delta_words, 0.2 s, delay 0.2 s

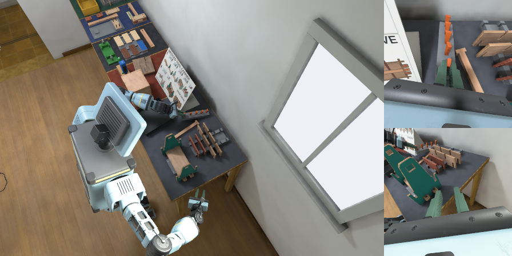R 50 1598 442, 18 47 87, 98 -1 -20, 27. L -67 1700 1062, 75 65 13, 16 1 -99, 8. Base. Camera 1791, 0 87 48, 100 0 0

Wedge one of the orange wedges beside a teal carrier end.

R right 0 L left 7 up 11 near 39 cw 17 tipright 1 close 8 B500500500
